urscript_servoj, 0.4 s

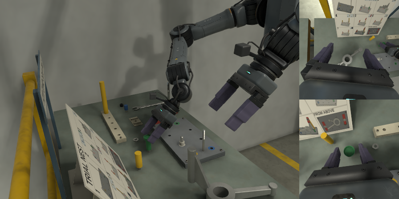R joints 73 27 -99 88 -38 -51 -50, 641 -99 76, 71 0 -70, 0 -100 0, 58. L joints 113 61 -109 119 -55 -18 -50, 571 246 307, 65 -17 -74, -26 -97 0, 94. Torso joints 491. Camera 919 677 587, -32 -86 -40, -92 38 -6
servoj([1.2734, 0.4703, -1.7339, 1.5296, -0.6599, -0.8846, -0.8723]) # right
rq_move(98) # right
servoj([1.9731, 1.0602, -1.8941, 2.0786, -0.9524, -0.3137, -0.8782]) # left
rq_move(0) # left
set_torso([0.491])

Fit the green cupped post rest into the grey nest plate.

servoj([1.2694, 0.4602, -1.7497, 1.5028, -0.6264, -0.8709, -0.8917]) # right
